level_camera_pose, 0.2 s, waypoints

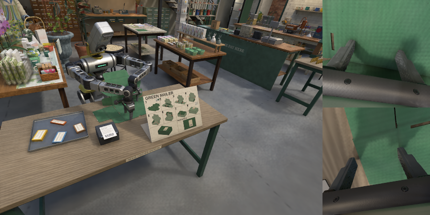R -195 778 1018, -4 100 6, -60 -7 80, 75. L -190 791 1229, -4 100 6, -80 0 -60, 75. Base. Camera 806, 4 56 83, 100 -7 0
R451695504496600506440493580075 L452698557496600506420500440075 B500500500

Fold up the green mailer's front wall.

R452695504496600506440493580075 L452701557495600507420500440075
